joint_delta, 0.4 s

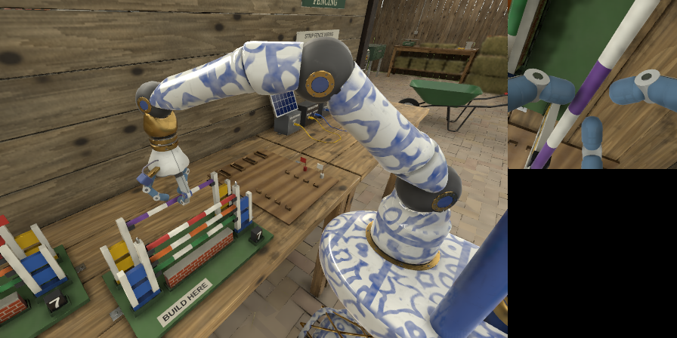R joints -47 43 -22 69 16 71 26, 520 328 1016, -1 1 -100, 100 0 -1, 31, tips 0 -24 132, 20 12 132, -20 11 132. Torso joints 553. Base. Camera 37 543 1407, 59 -61 -53, -72 -69 0

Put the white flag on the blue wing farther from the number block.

R501492499482496525504501t500499501i500500500m500500500 B500500500
